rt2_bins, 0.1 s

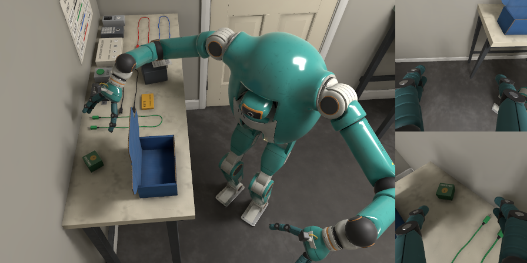R 543 -434 128, 73 -1 -69, -1 -100 0, 124, tips 0 -71 146, 12 70 147, -12 70 147. L 538 347 126, 47 -57 -67, -77 -63 -1, 126, tips 0 75 145, 12 -74 147, -12 -74 147. Base. Camera 916 350 1047, -48 -39 -78, -64 77 1

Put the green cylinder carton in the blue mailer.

0 136 134 126 128 138 122 42 128 129 128 128 126 128 128 126 128 128 128 128 128 128 128 0 128 128 128 128 128 128 128 128 128 128 128 128
